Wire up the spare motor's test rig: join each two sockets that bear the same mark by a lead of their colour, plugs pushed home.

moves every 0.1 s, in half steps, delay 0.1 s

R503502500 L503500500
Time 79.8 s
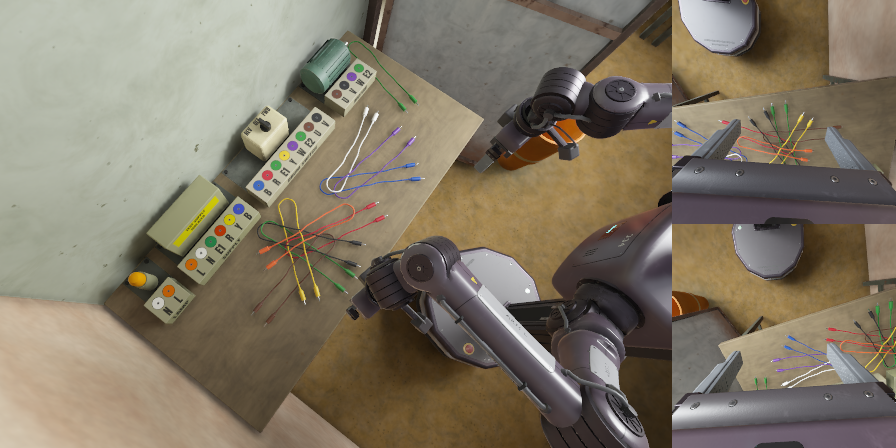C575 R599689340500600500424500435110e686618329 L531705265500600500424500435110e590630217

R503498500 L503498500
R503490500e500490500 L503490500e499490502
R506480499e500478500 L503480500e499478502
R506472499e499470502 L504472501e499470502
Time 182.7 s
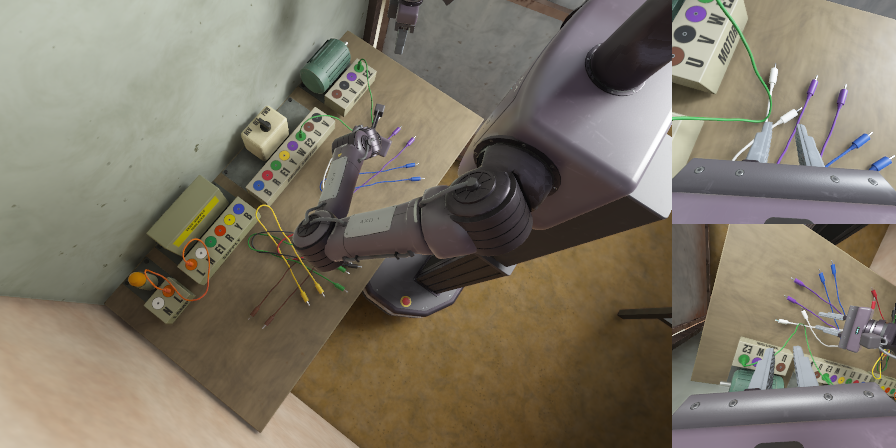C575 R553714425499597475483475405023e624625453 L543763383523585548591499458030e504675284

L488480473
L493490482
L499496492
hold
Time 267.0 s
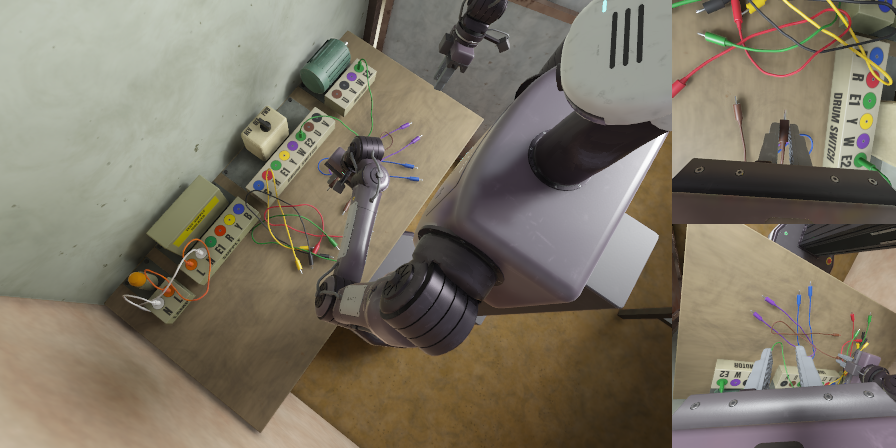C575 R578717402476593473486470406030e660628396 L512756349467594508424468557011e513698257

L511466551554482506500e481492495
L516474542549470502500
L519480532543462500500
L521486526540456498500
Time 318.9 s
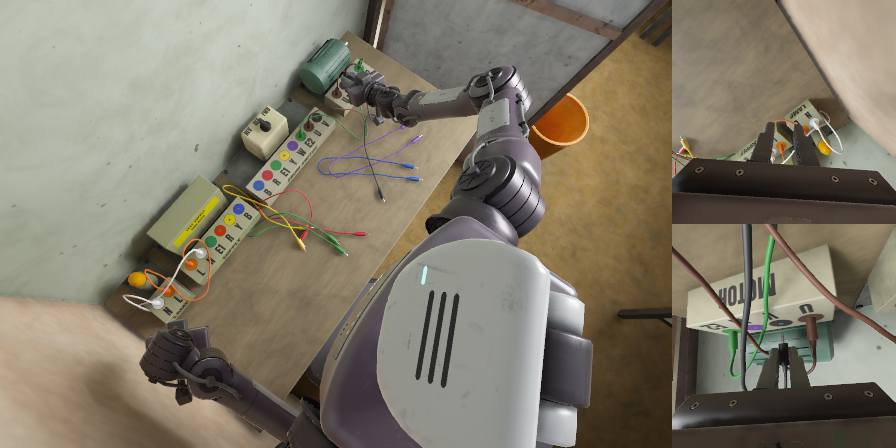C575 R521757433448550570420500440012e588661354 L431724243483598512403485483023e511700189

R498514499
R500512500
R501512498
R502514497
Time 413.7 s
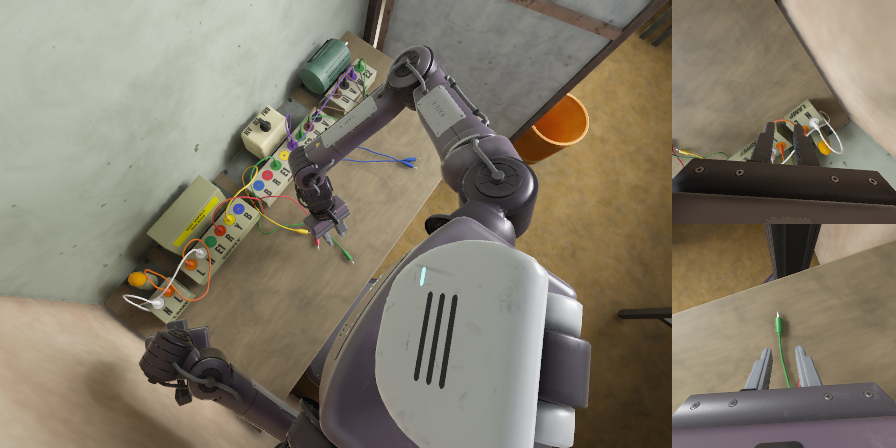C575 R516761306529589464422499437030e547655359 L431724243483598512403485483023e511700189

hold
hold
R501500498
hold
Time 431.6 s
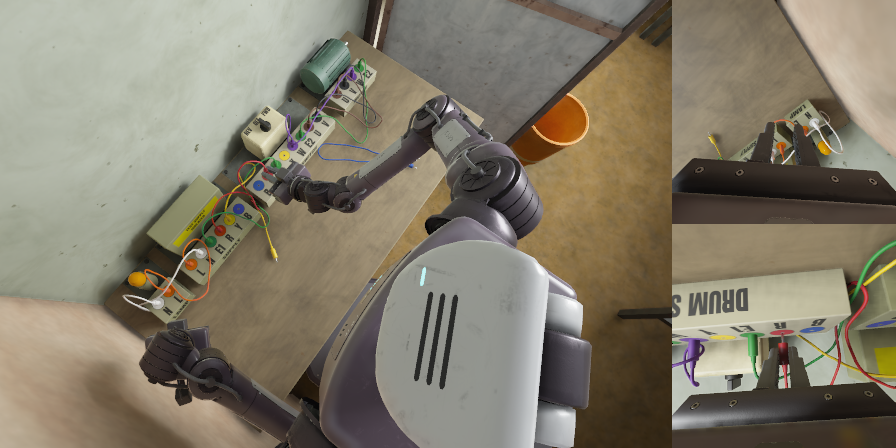C575 R463760356430551551441500419012e564676348 L431724243483598512403485483023e511700189

R502518497
R502520497
R504520495
R505524496
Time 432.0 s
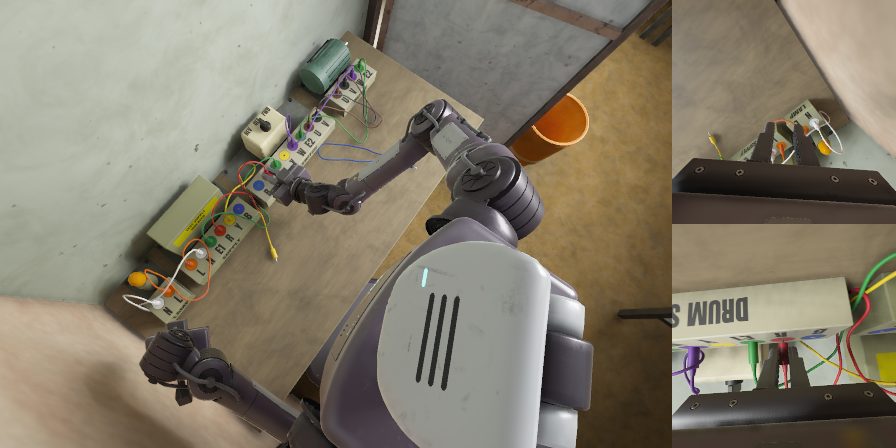C575 R463762356430549551441499420012e563678347 L431724243483598512403485483023e511700189

R505524496
R505522496
R505520496
R502514497
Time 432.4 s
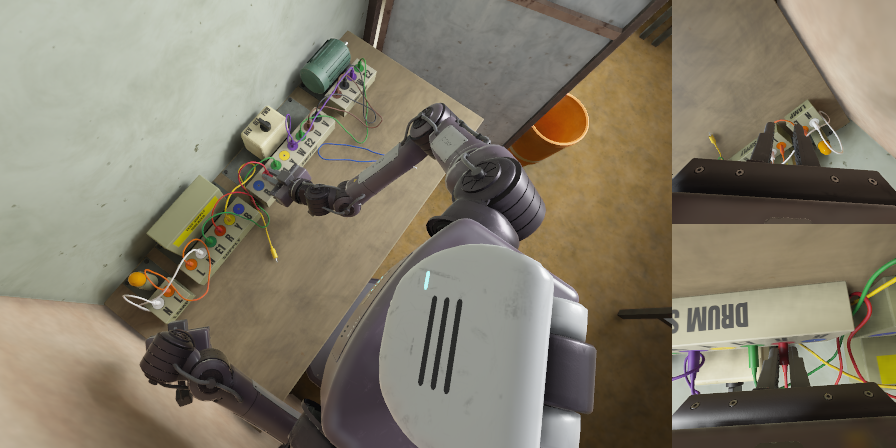C575 R463763356430548552440499420012e563679346 L431724243483598512403485483023e511700189

R501506498
R501502498
R501498498
hold
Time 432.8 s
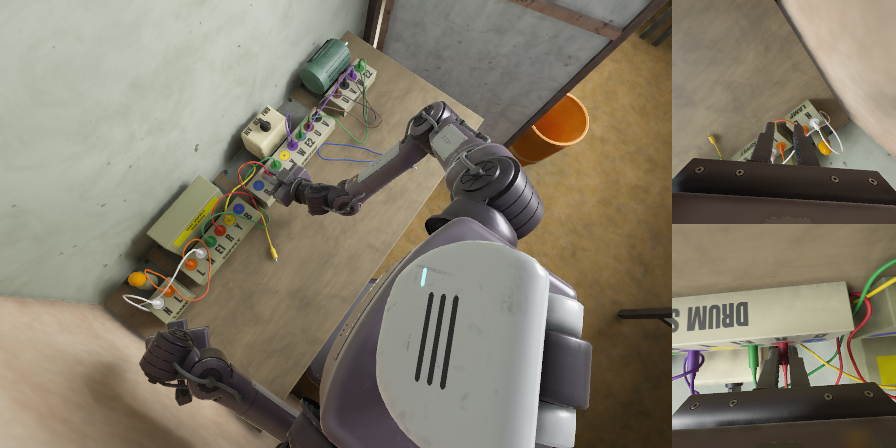C575 R463763356430550551441500419012e564678347 L431725243483598512403485483023e511700189

hold
hold
R501498498502500501512
hold
hold
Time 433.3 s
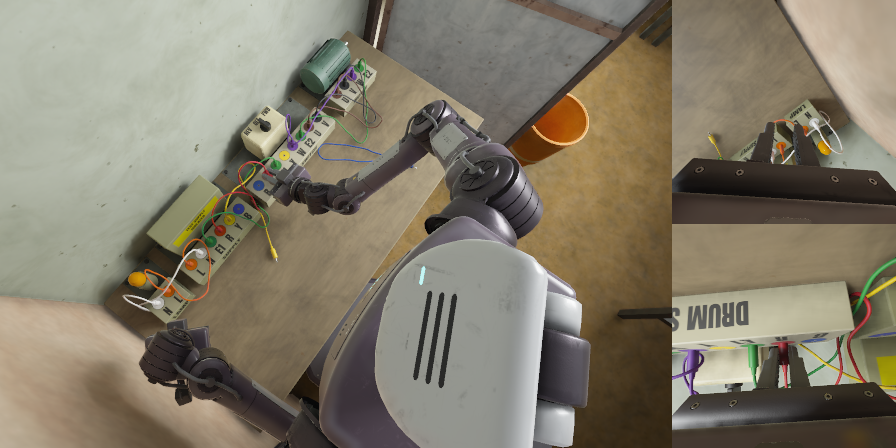C575 R463763356430550551441500419012e564678347 L431724243483598512403485483023e511700189

hold
R504502498e498494506
R512494491498500499500
R525482487
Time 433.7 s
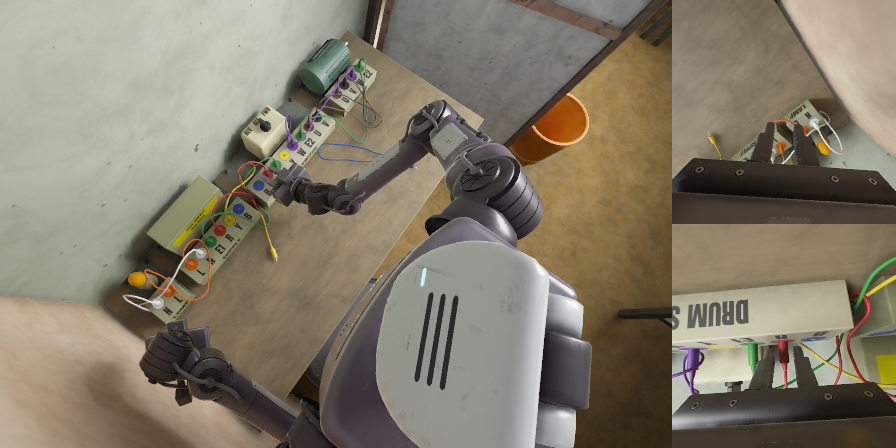C575 R464762355430550551441500419024e564677348 L431724243483598512403485483023e511700189

R547468481498500496500
R569460479496498489500
R588456494494496485500
R601458509491496483500e583416536
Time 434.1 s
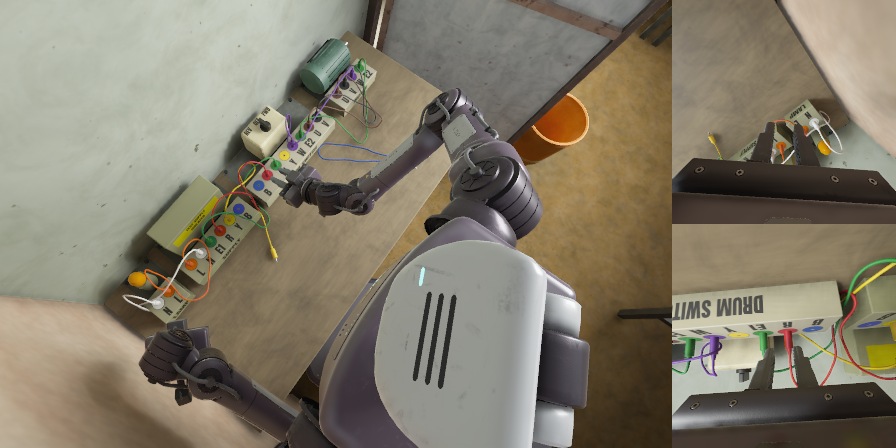C575 R476754352433556549442501419024e577668354 L431724243483598512403485483023e511700189

R607466524490494477500
R609476533489492474500
R609488533486488469500
R610500531484486465500
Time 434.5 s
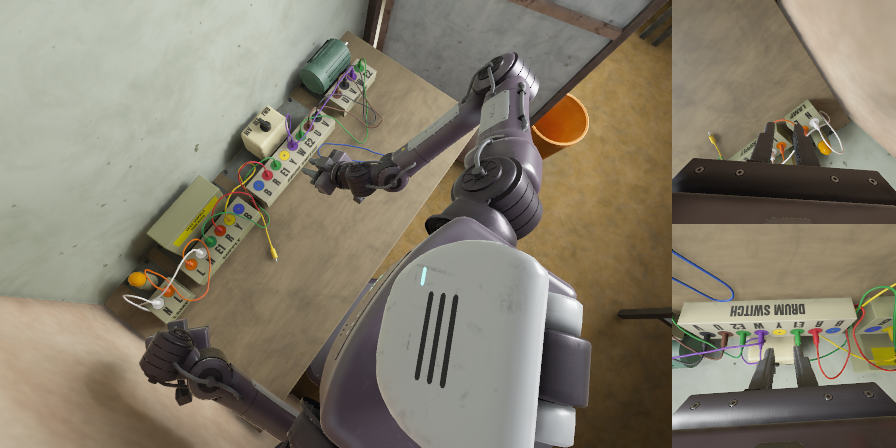C575 R499747358442571540447504416024e596646357 L431724243483598512403485483023e511700189

R608510530482486461500
R609518528482486458500
R609520525480486457500
R610522524477488457506
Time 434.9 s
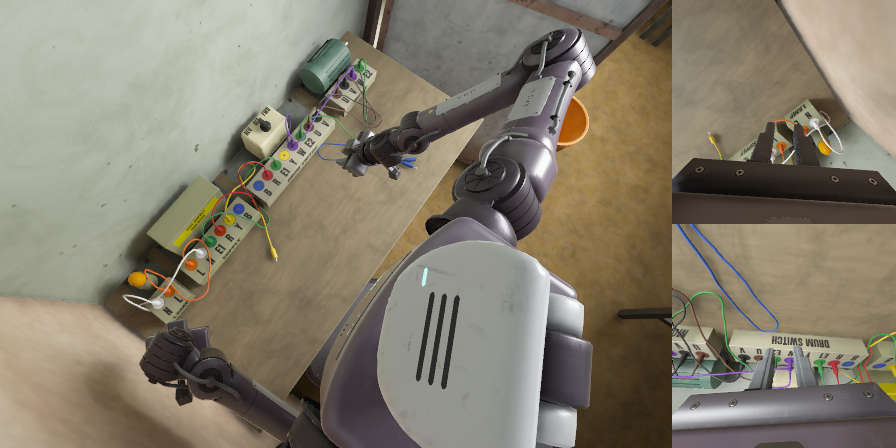C575 R523749364462589524458507409024e605633355 L431724243483598512403485483023e511700189

R611522522477494457500
R610522521477500457500
R609526518477508457500
R605530515480514457500
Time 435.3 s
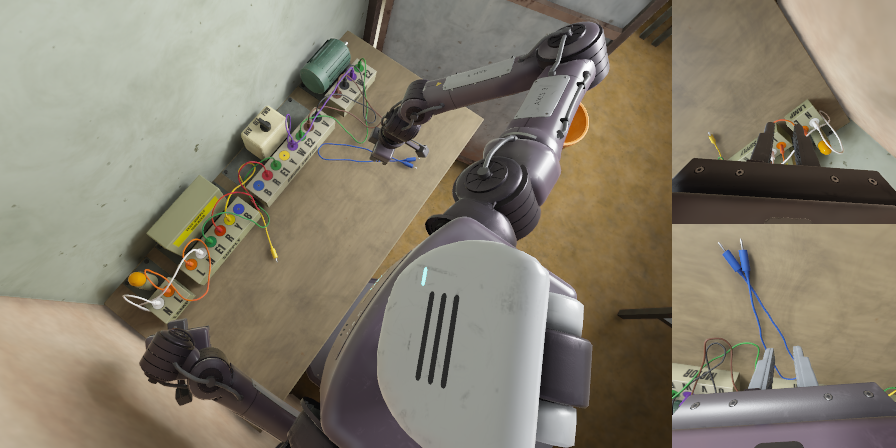C575 R547754369492599507463503407030e605633355 L431724243483598512403485483023e511700189

R591532512482510461500
R577534511481504468500
R555532507485500476500
R533524503489498484500
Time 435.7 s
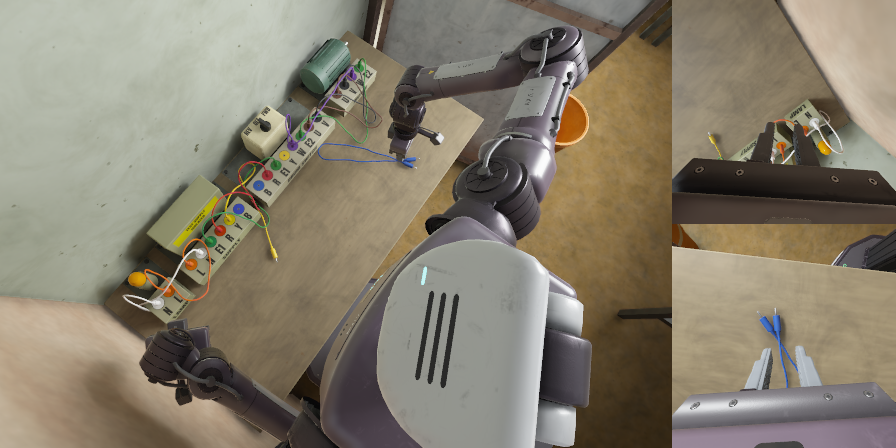C575 R566761372518598493458501409030e599639358 L431724243483598512403485483023e511700189

R514514501
R506506499500500497500
hold
R500500497
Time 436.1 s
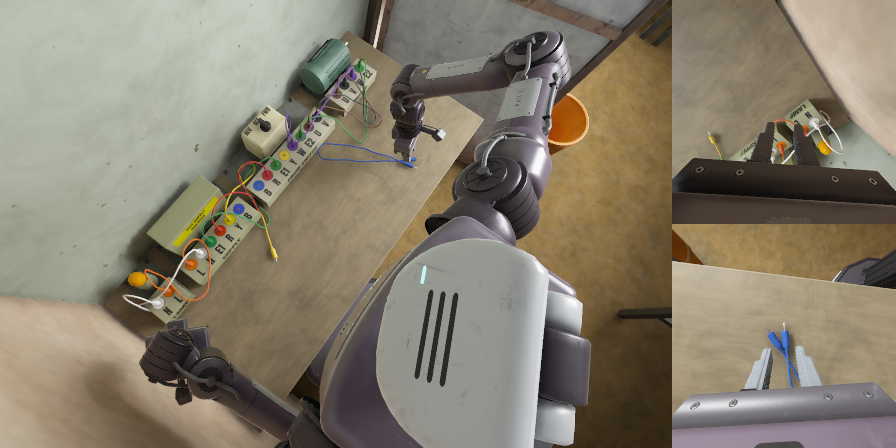C575 R569763373524597489459500409030e597641358 L431724243483598512403485483023e511700189

R500502497500500500490
R506508495
R517516491500498500500
R528528483e500498500
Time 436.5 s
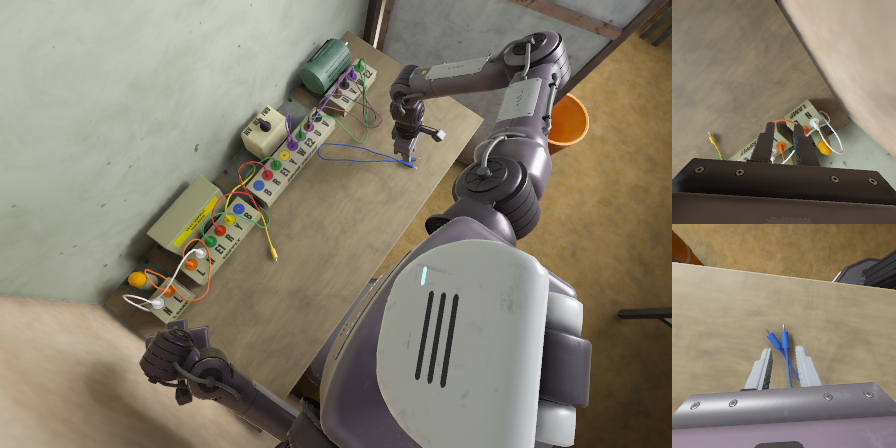C575 R570765372524597489459500409027e597642358 L431724243483598512403485483023e511700189

R533538480
R529544482502498501500
R528546483
R514538491
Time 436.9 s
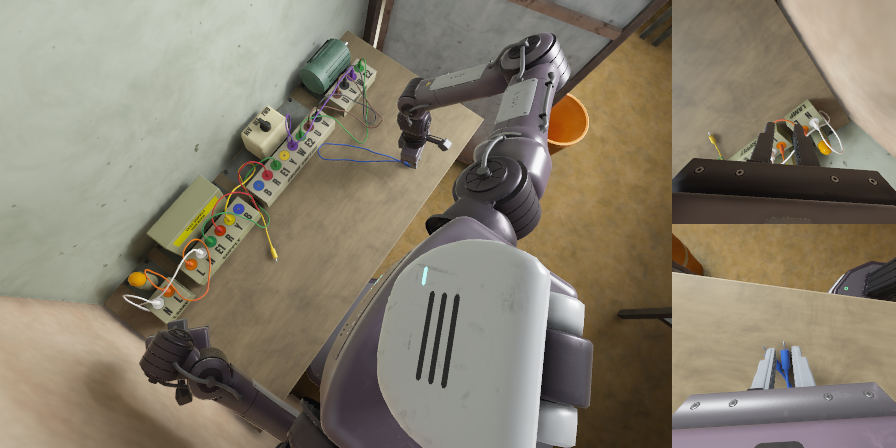C575 R577773368524597490461500408020e596644358 L431724243483598512403485483023e511700189

R505526494
R502514497
hold
hold
